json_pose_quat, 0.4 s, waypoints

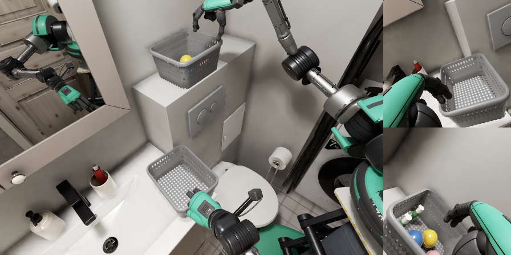R 463 -568 1387, 19 -22 -96, 85 -46 27, 72, tips 15 3 124, 24 90 126, 6 90 126, -10 40 66, -21 39 60. L 518 -97 1049, -3 -33 -94, -72 66 -20, 52, tips 15 -13 124, 24 -80 125, 6 -80 125, -10 -40 66, -21 -39 59. Camera 540 167 1678, 0 -69 -72, -100 5 -5
{"right": {"position": [0.463, -0.568, 1.387], "rotation": [0.145, 0.853, 0.501, 0.026], "gripper": 0.072, "thumb": [0.015, 0.003, 0.124], "index": [0.024, 0.090, 0.126], "middle": [0.006, 0.090, 0.126], "ring": [-0.010, 0.040, 0.066], "little": [-0.021, 0.039, 0.060]}, "left": {"position": [0.518, -0.097, 1.049], "rotation": [0.079, 0.386, -0.907, 0.146], "gripper": 0.052, "thumb": [0.015, -0.013, 0.124], "index": [0.024, -0.080, 0.125], "middle": [0.006, -0.080, 0.125], "ring": [-0.010, -0.040, 0.066], "little": [-0.021, -0.039, 0.059]}}

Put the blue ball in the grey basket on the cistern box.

{"done": true}
